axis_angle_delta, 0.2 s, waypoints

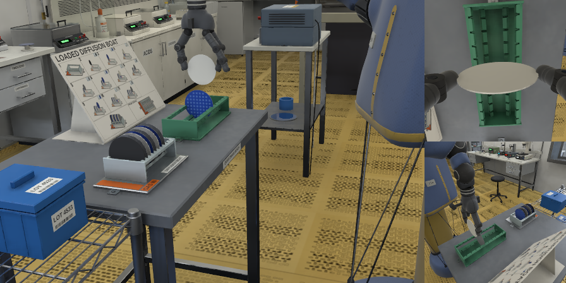R 660 -217 192, 0 0 -100, -88 47 0, 115, tips 0 -57 177, 15 59 179, -15 103 172. Base. Camera 630 1396 505, 0 -94 -34, -100 1 -4

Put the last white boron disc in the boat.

position: 2.1 5.0 0.6; rotation: 0.81 0.55 0.20 0.1; gripper: 10.0; thumb: 0.0 0.5 0.0; index: 0.0 -0.7 0.0; middle: 0.0 0.0 0.0
base: 0.0 0.0 0.0
